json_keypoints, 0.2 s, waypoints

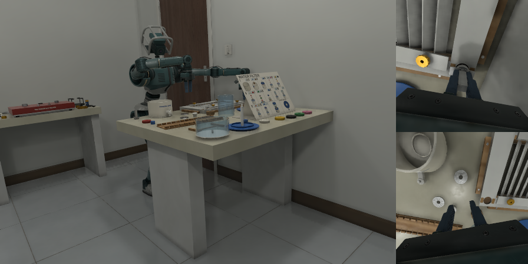R 472 -131 911, 0 0 -100, -15 99 0, 36. L 601 406 801, 0 0 -100, 17 98 0, 17. Base. Camera 1787 -1557 1055, -64 73 -22, 76 65 -6
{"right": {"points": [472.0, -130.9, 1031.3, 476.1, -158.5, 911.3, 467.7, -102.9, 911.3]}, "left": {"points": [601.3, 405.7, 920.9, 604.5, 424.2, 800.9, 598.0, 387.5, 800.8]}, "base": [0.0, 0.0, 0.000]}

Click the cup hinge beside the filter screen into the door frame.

{"right": {"points": [472.0, -131.1, 1031.1, 476.2, -158.7, 911.0, 467.7, -103.1, 911.1]}, "left": {"points": [601.2, 405.6, 913.5, 602.9, 415.8, 793.6, 599.4, 395.9, 793.5]}, "base": [0.1, 0.0, 0.000]}
